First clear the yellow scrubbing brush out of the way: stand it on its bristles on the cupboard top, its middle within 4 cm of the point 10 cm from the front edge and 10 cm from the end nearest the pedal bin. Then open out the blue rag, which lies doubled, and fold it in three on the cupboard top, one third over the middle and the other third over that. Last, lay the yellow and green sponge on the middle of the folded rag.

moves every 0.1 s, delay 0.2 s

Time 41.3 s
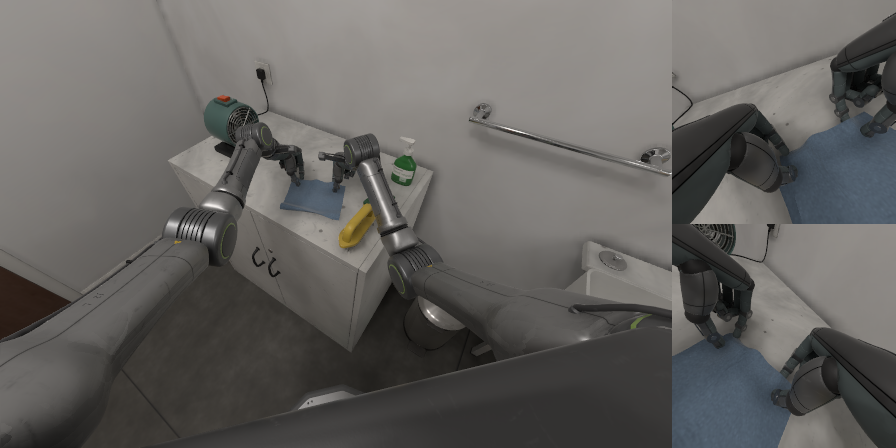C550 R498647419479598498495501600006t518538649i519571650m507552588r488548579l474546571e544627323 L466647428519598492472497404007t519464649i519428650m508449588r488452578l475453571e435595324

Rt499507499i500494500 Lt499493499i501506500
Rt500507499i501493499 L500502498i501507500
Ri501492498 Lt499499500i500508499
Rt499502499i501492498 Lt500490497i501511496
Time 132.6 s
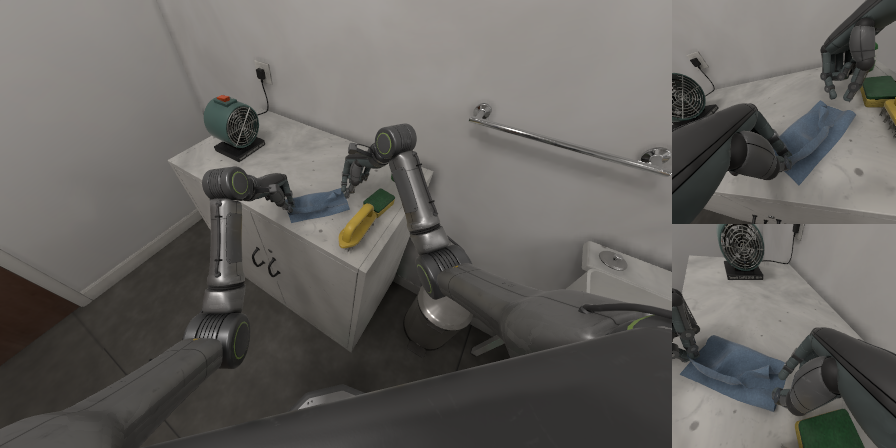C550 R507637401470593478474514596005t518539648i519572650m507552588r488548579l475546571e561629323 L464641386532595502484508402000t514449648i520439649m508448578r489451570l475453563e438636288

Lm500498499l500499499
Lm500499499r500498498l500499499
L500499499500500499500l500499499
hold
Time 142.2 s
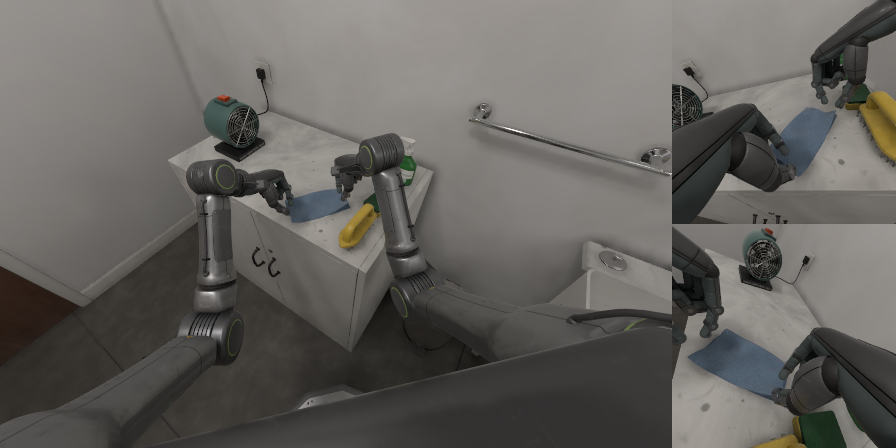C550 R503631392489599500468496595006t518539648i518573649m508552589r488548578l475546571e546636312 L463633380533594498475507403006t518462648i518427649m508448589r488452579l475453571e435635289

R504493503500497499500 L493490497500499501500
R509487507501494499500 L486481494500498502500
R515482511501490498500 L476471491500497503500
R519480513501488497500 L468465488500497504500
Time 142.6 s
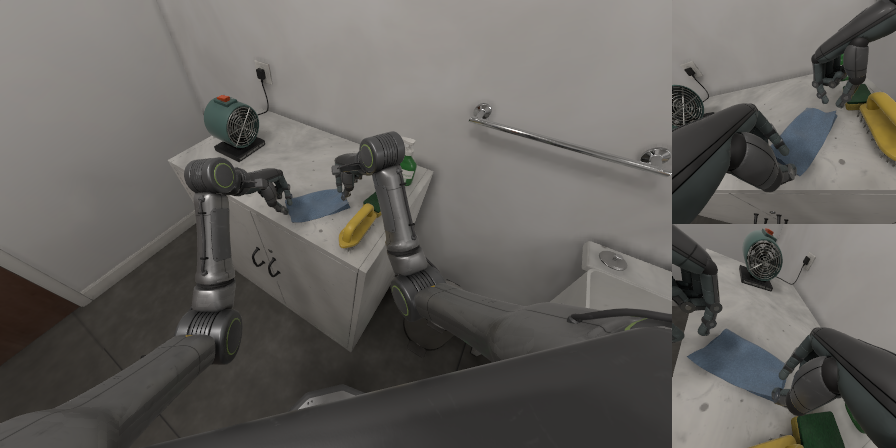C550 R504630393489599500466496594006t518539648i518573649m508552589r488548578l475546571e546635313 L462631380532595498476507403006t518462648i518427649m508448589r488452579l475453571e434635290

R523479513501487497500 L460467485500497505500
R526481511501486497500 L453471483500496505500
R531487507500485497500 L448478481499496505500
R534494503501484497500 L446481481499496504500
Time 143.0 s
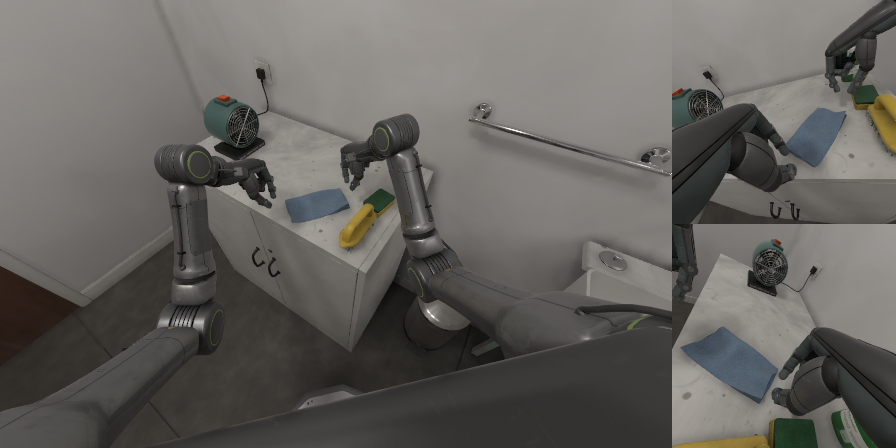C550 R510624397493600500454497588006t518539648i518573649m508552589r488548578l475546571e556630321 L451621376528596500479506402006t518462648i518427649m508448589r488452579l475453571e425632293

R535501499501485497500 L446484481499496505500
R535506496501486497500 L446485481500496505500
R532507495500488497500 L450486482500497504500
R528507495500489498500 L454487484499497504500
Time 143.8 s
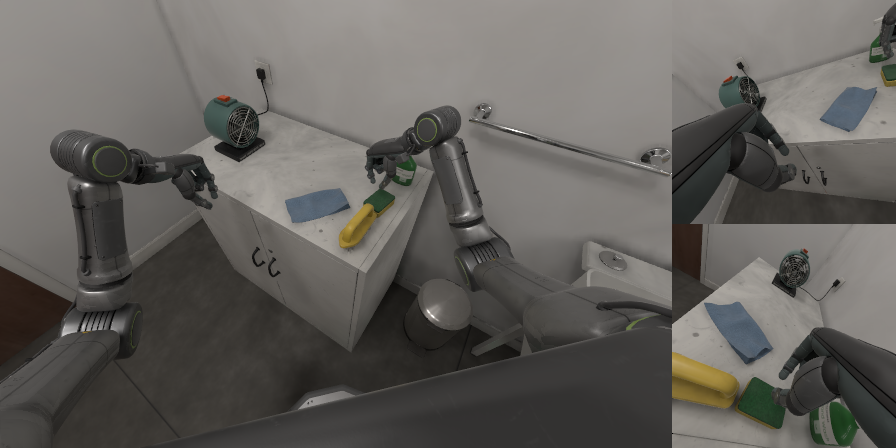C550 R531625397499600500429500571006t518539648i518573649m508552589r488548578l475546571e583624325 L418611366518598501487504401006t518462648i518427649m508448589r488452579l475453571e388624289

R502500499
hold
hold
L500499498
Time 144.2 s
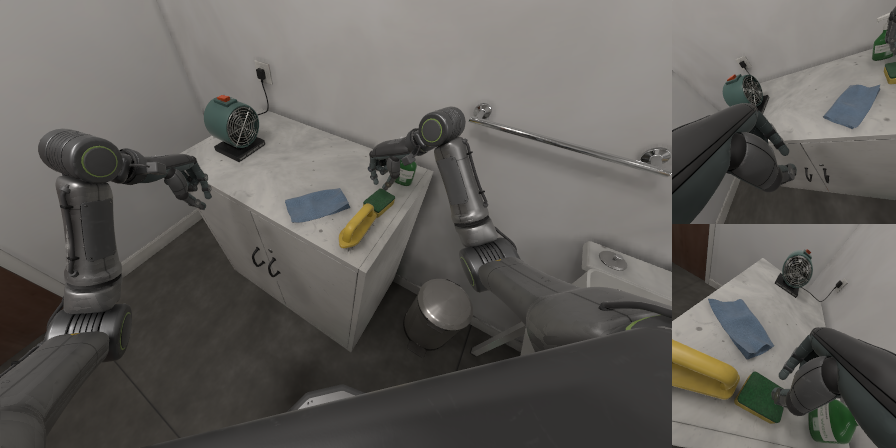C550 R532626397500600500427500569006t518539648i518573649m508552589r488548578l475546571e586624324 L416610365518598502488504401006t518462648i518427649m508448589r488452579l475453571e384623287

Rt500499501i500503501m500500501
Rt499488502i500515503m499501513r500499506l500500502
Rt499470503i500529503m498511537r499503531l502497517 L500499499
Rt500459500i504539500m497544554r497526557l499511545
Rt501462496i503533496m498568543r497565557l492549554
Ri506521496m499558520r498565533l489573533
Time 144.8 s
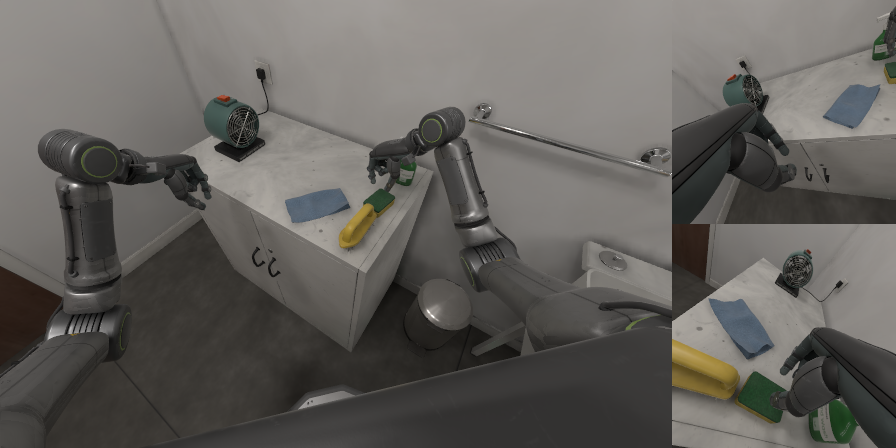C550 R532626397500600500427500569028t517525651i518589652m507553606r488546590l476545576e586624324 L416610365518598502488504401006t518462648i518427649m508448589r488452579l475453571e384623287

R500498499r500543507l494558506
Rm500510499r500520498l499529493
Rr500512498l501512494
Rl500506497
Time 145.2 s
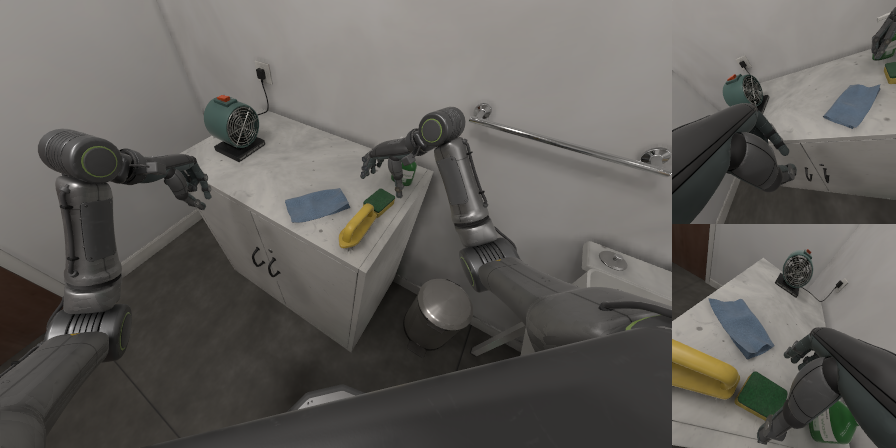C550 R532626397500600500427500569114t518488647i524622649m504622649r485614647l466611628e586624324 L416610365518598501488504401006t518462648i518427649m508448589r488452579l475453571e384623287

hold
hold
hold
hold
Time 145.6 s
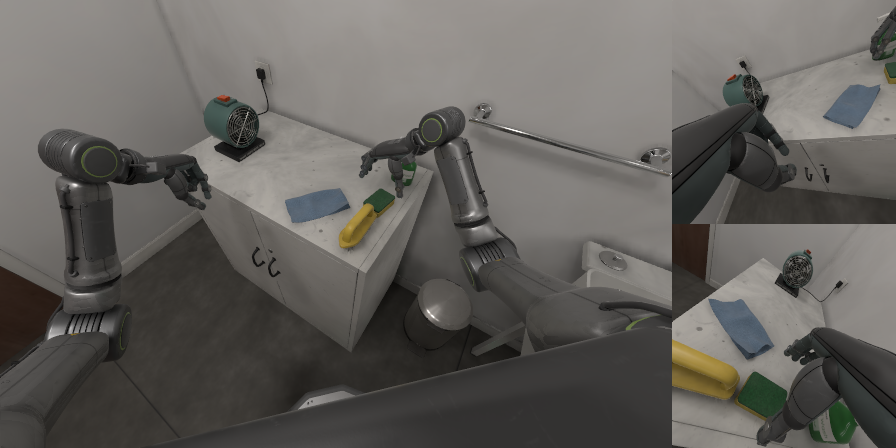C550 R532626397500600500427500569114t518488647i525624648m504625649r485625645l467623622e586624324 L416610365518598502488504401006t518462648i518427649m508448589r488452579l475453571e384623287

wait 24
R500508498t500506501i500498500m500497500r500498500l500499501
R501518498500501499500t500510501i500495500m500494500r500495500l500496502
R501526497t500512501i500493500m500491500r500492500l500494503
R501528497t500511500i500494499m500490500r500490500l500493503
R500525498t500505500i500494498m500489500r500489500
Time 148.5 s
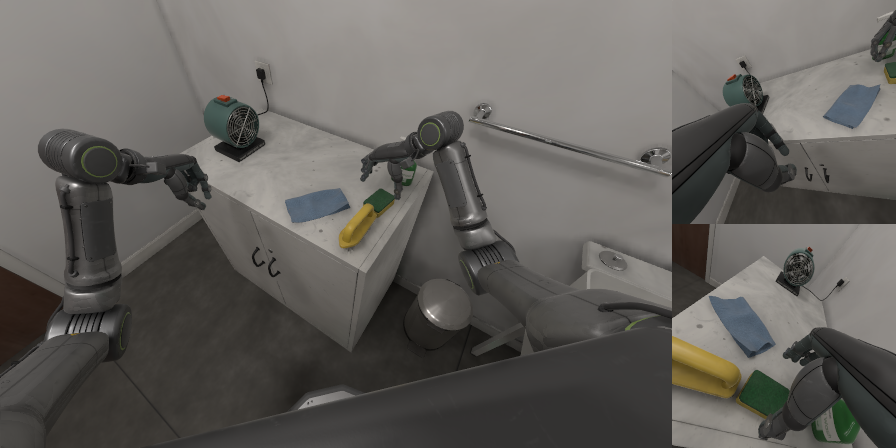C550 R533629397500600500428500569105t518495648i525617651m504620649r485622645l467620624e585625323 L416610365518598502488504401006t518462648i518427649m508448589r488452579l475453571e384623287

R501523498t500505500i500493499m500494500r500489500l500496502
R500519498t500504500i500496500m500494500r500495500l500495503
R500518498t500502500i500499500m500499500r500496500l501493503
R500517499t500508500i500496500m500498500l501495502
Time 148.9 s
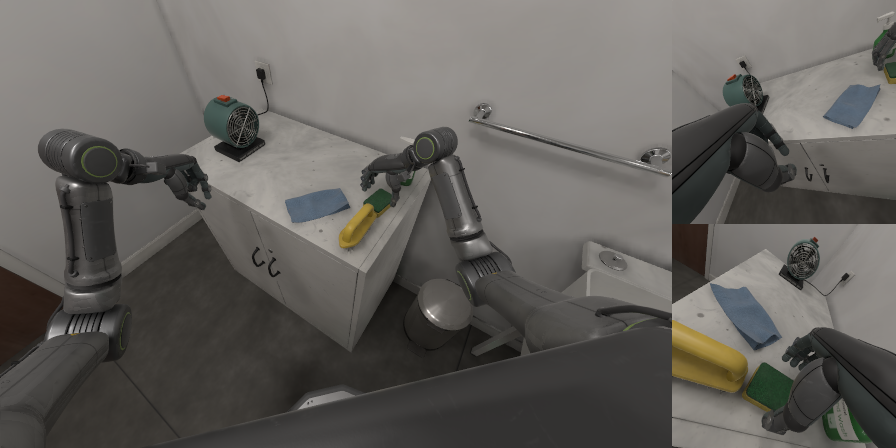C550 R533638396500600500428501569087t518504648i525608649m504609649r485608645l467614627e584630318 L416610365518598502488504401006t518462648i518427649m508448589r488452579l475453571e384623287

R500514499t500501500i500498500m500498500r500499500l500499500
R500509499t500503500i500498500l500501500
Rt500497500i500499500
hold
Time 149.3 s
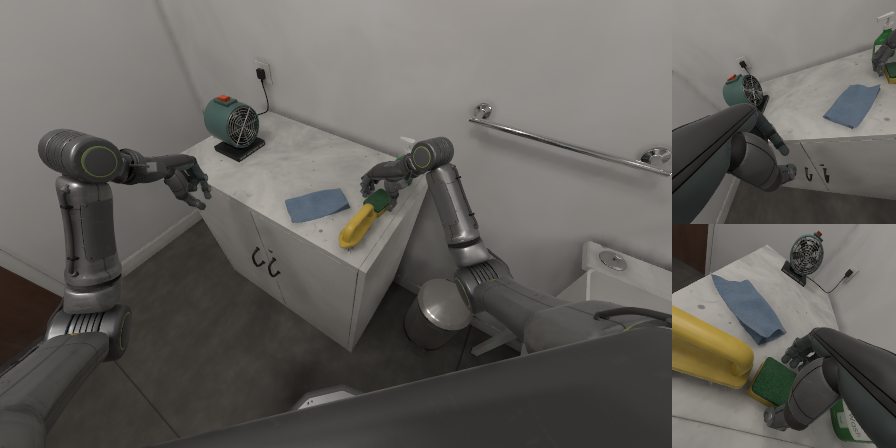C550 R533644396500600500428501569079t518509648i525606649m504606649r485606645l468606630e583632315 L416610365518598502488504401006t518462648i518427649m508448589r488452579l475453571e384623287

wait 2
Rt500502500i500498500m500498500r500498500l500498501
Rt500505500i500494500m500495500r500495500l500494500
Rt500509500i500491500m500492500r500491500l500491500
Rt500510500i500490500m500490500r500490500l500490500
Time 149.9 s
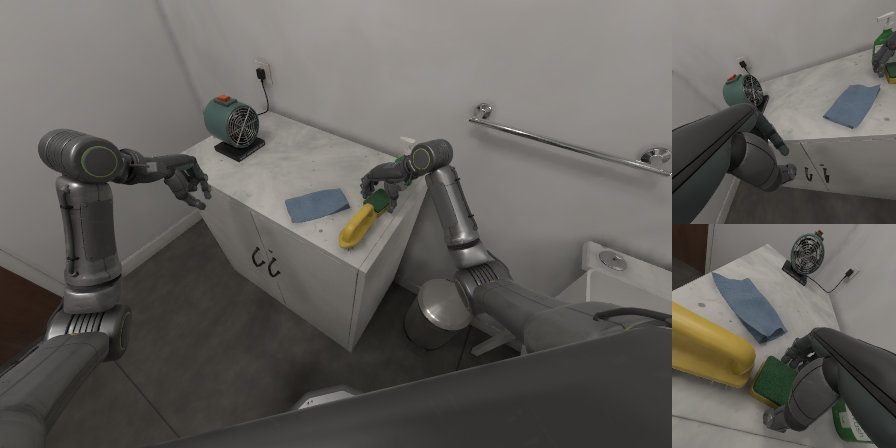C550 R533644396500600500428500569078t518508648i525603649m504604649r485605645l467606630e583633315 L416610365518598502488504401006t518462648i518427649m508448589r488452579l475453571e384623287

Rt500511500i500494500m500489500r500489500l500495500
Rt500503500i500495500m500495500r500495500l500495500
Rt500503500i500495500m500495500r500496500l500496500
Rt499503500
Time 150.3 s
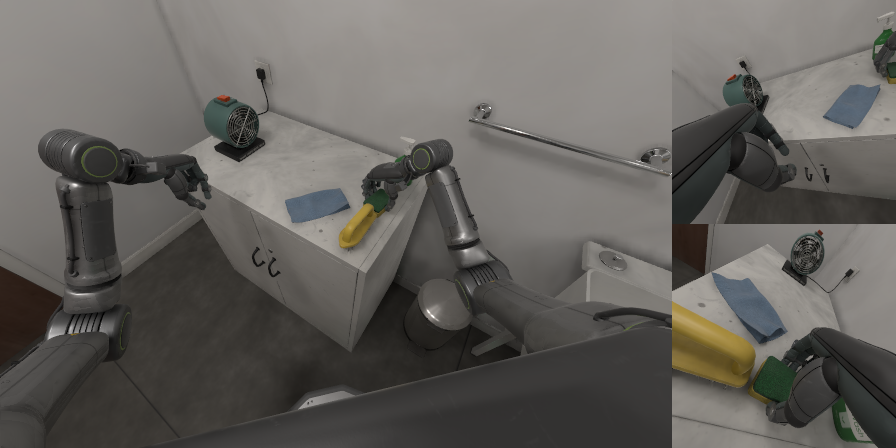C550 R533644396500600500428500569058t518518648i525594649m504593649r485592645l468595630e583633315 L416610365518598502488504401006t518462648i518427649m508448589r488452579l475453571e384623287

Ri500496500
Rt500505500
Rt500502500i500499500m500499500r500497500l500498500
Rt500507499i500497500m500498500r500495500l500495500
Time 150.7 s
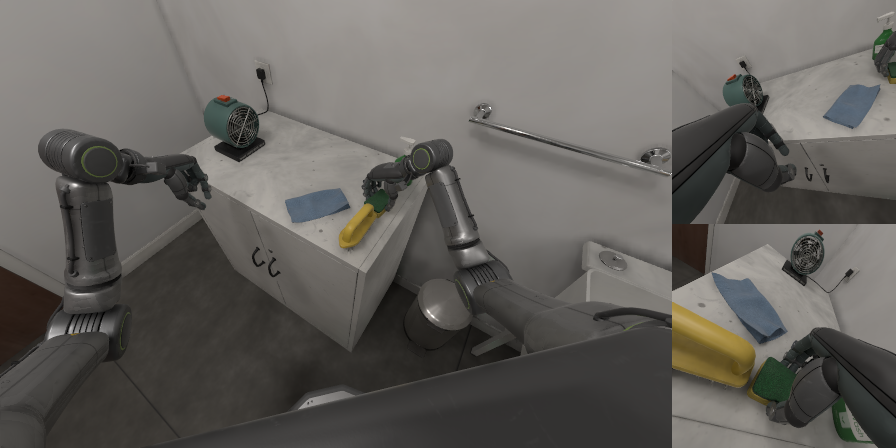C550 R533644396500600500428500569056t518517648i525591649m504590649r485590645l467592630e583633315 L416610365518598502488504401006t518462648i518427649m508448589r488452579l475453571e384623287

Rt501511498i500494499m500497499r500495500
Rt501513498m500496499r500496500
Ri500494499r500496500l500498500
Rt500510499m500496500
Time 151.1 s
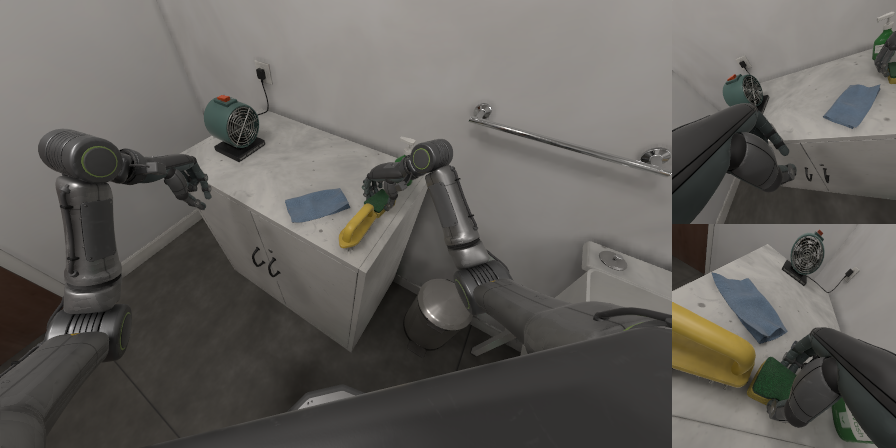C550 R533644396500600500428500569050t519521648i525589649m504589649r485587645l467587630e583633315 L416610365518598502488504401006t518462648i518427649m508448589r488452579l475453571e384623287

Ri500494500r500496500l500498500
Rt499507499i500495500
Rt499505500i500496500r500496499l500498500
Rt499504500r500496499l500498500
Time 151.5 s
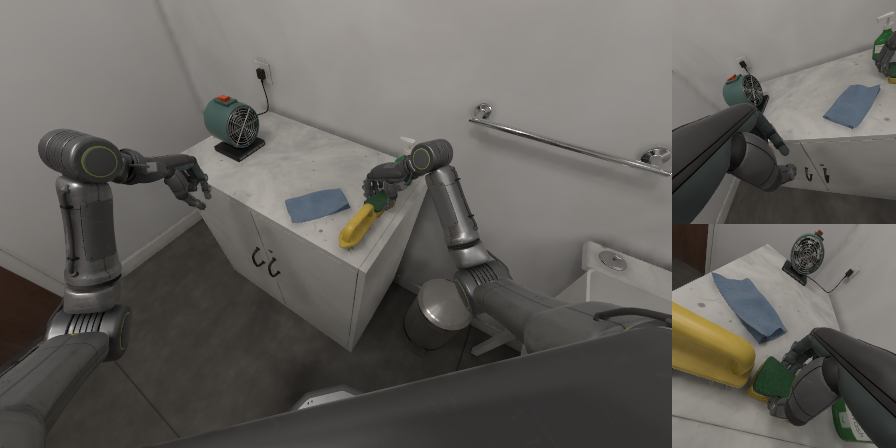C550 R533644396500600500428500569045t519524648i525586649m504587649r485585645l467585630e583633315 L416610365518598502488504401006t518462648i518427649m508448589r488452579l475453571e384623287

Rt499503500i500497500l500498500
Rr500496500
R501493500501501500500t499504499i500498499l500499500
R502483502501503500500
R499471506500505500500t500504499
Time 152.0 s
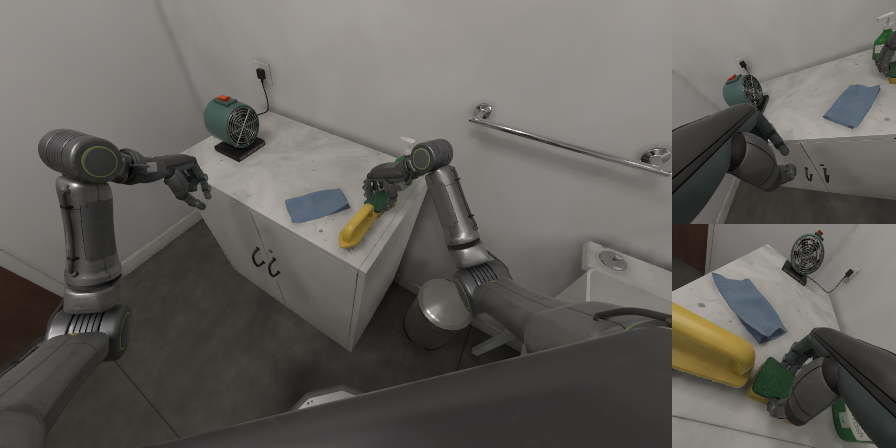C550 R533644396500600500428500569047t519522648i525586650m504586649r485583645l467583630e583633315 L416610365518598502488504401006t518462648i518427649m508448589r488452579l475453571e384623287

R491461511500507500500
R480457515500508500500
R470458517500509500500t499505500
R460465513500510500500
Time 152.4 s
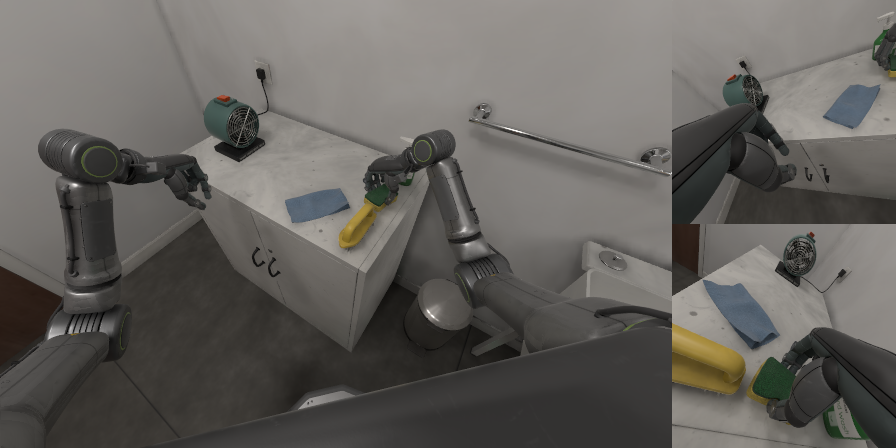C550 R532637398500600500431500573049t519520648i525586649m504586649r485582645l467582630e582630319 L416610365518598502488504401006t518462648i518427649m508448589r488452579l475453571e384623287

R452475506500510500500
R446485498501510500500
R444493493501510500500
R443497490501509500500
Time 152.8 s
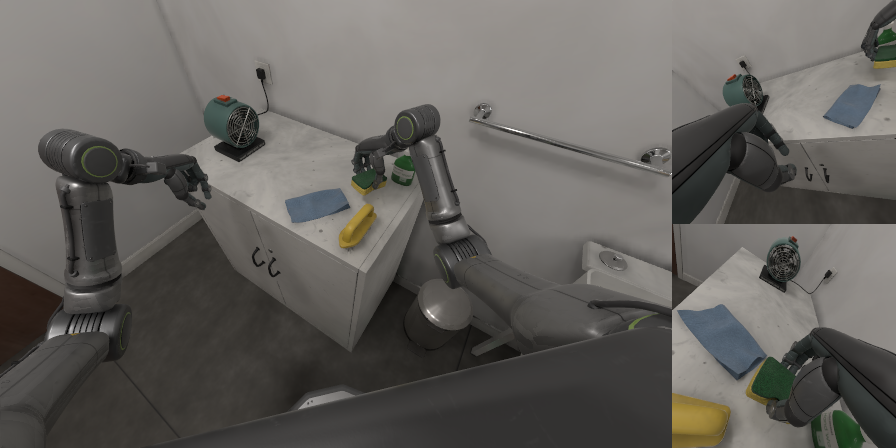C550 R520625403500600500440500580049t519519648i525586649m504586649r485582645l467582630e569624327 L416611365518598501488504401006t518462648i518427649m508448589r488452579l475453571e384623287

R443499489500509500500
R443500488500509500500
R443502488500509500500
R451510490501508500500
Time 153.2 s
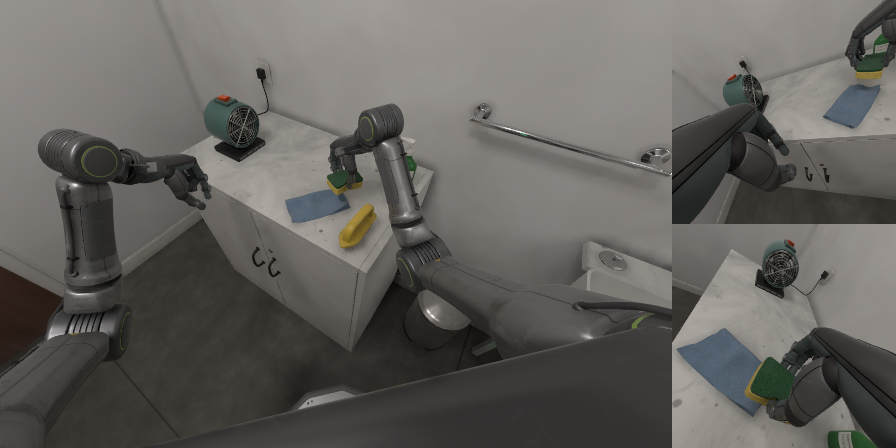C550 R502624401500600500449500586049t519519648i525586649m504586649r485582645l467582630e547625325 L416610365518598501488504401006t518462648i518427649m508448589r488452579l475453571e385623287

R466522492501506500500
R482528495
R494527497
R499518499
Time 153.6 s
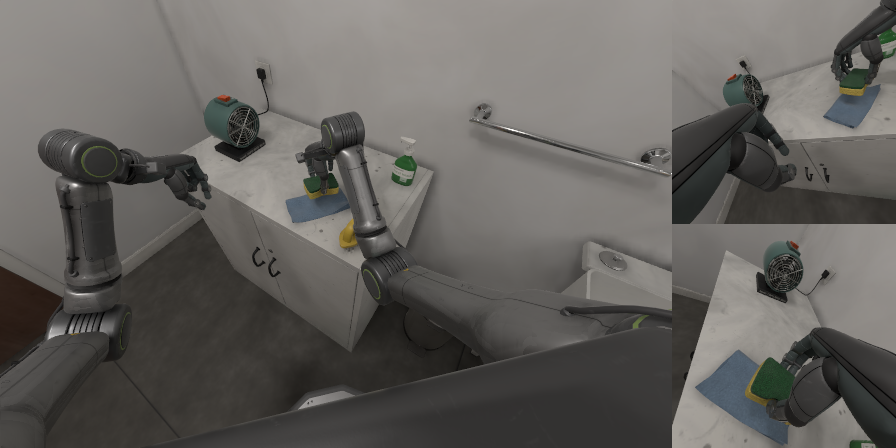C550 R485627398500600500458500591049t519519648i525586649m504586649r485582645l467582630e528626318 L416611365518598502488504401006t518462648i518427649m508448589r488452579l475453571e385623287

hold
R501503499
hold
hold
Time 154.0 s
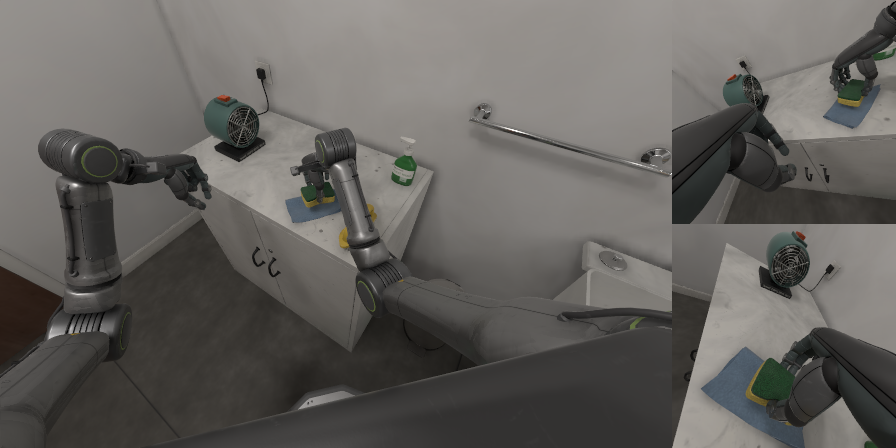C550 R483634398500600500459500591049t519519648i525586649m504586649r485582645l467582630e526629313 L416610365518598502488504401006t518462648i518427649m508448589r488452579l475453571e385623287

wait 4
R502499500
hold
hold
hold
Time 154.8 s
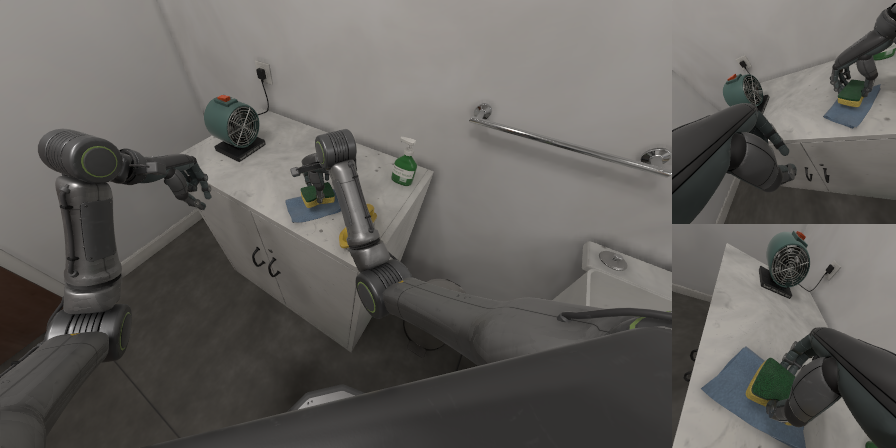C550 R483635398500600500459500591049t519519648i525586649m504586649r485582645l467582630e526629313 L416611365518598502488504401006t518462648i518427649m508448589r488452579l475453571e385623287

hold
R501504499
R501509499
R501513499
R501514499
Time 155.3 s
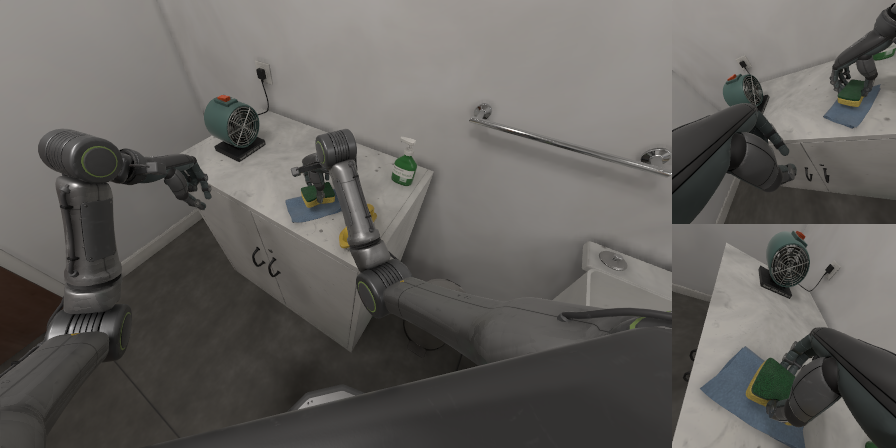C550 R483635398500600501459500591049t519519648i525586649m504586649r485582645l467582630e526629313 L416611365518598502488504401006t518462648i518427649m508448589r488452579l475453571e385623287

R501513500
R501512499
R501507499
R501503499
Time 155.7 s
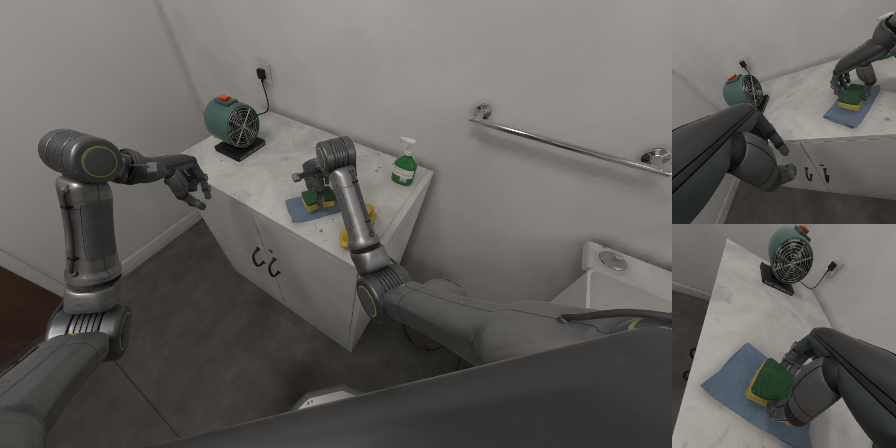C550 R483639398500600500459500591049t519519648i525586649m504586649r485582645l467582630e527631311 L416611365518598502488504401006t518462648i518427649m508448589r488452579l475453571e385623287

hold
hold
hold
Rt499504499i501500500m501500500r501500500l500502500
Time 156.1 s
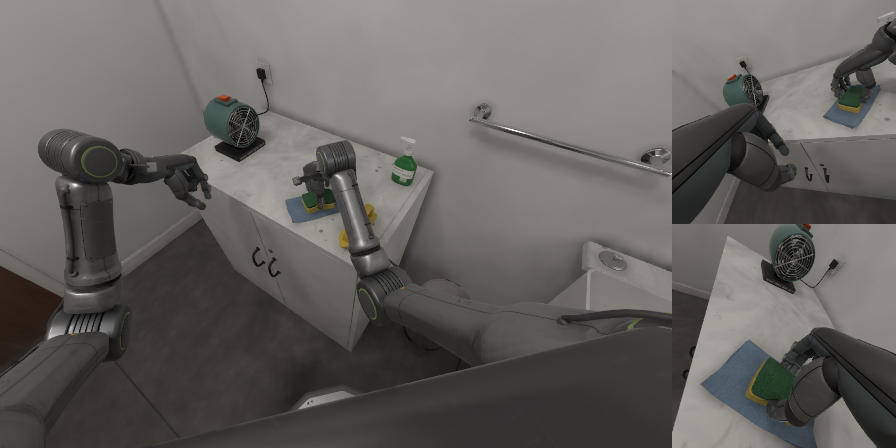C550 R483642398500600500459500591049t519519648i525586649m504586649r485582645l467582630e527631310 L416611365518598502488504401006t518462648i518427649m508448589r488452579l475453571e385623287

Rt499498500i500507501m500507501r500509500l500511501
Rt499491500i500514501m500515501r500518500l500520500
Rt499490500i500514500m500515500r500514500l500520499
Rt500491499i500510499m500511499r500514499
Rt500496499m500504499r500507499
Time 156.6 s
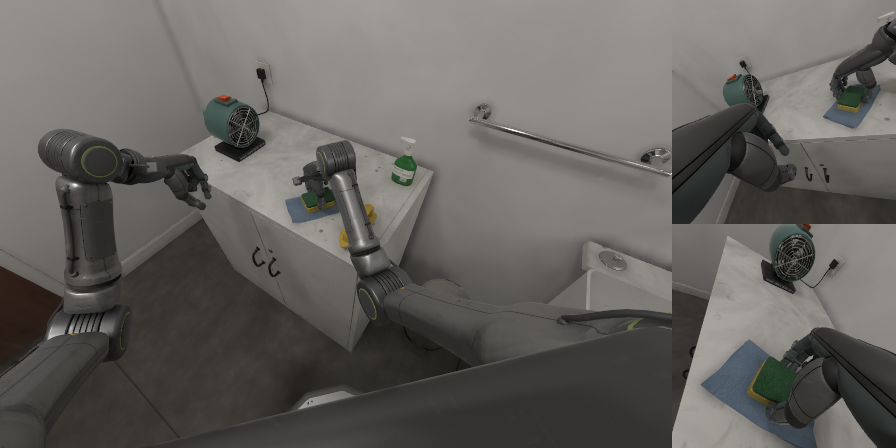C550 R483642398500600500459500591066t518513648i525597650m505597650r485595646l467599631e527631310 L416611365518598502488504401006t518462648i518427649m508448589r488452579l475453571e385623287

Rt500499500i500501500
hold
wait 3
R501488499
R501476499
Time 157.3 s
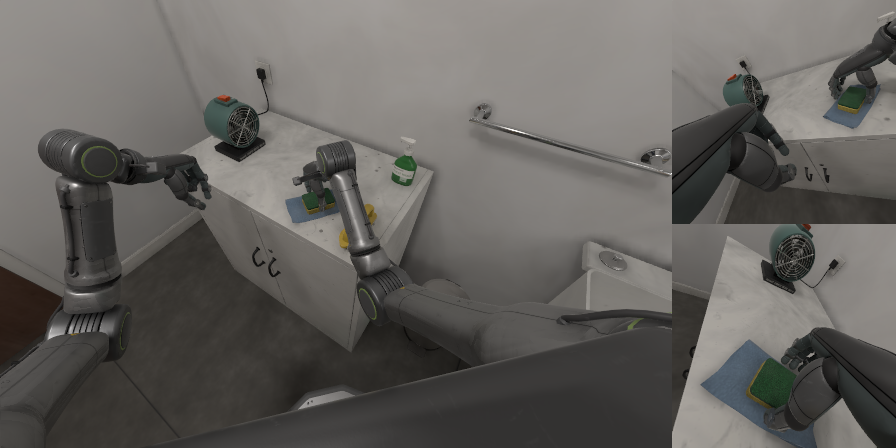C550 R483642398500600500459500591078t518508648i525603649m505604649r485604645l467606630e527631310 L416611365518598502488504401006t518462648i518427649m508448589r488452579l475453571e385623287

R502460500
R504452499499500501500
R513448498499499501500
R523449496498499502500
